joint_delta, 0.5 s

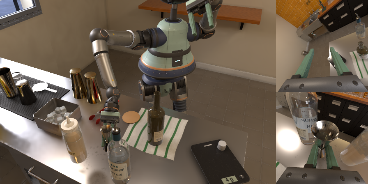R joints -45 126 4 92 16 -26 -58, 583 -545 98, 78 -35 -51, -39 -92 5, 19. L joints 145 -17 -106 37 -72 64 3, 549 -146 531, 84 -27 -47, -52 -65 -56, 52. Torso joints 383. Camera 1181 -593 821, -75 24 -61, 32 95 -2

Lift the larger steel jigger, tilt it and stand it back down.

R572518517626409379466481 L501502500503500500501500
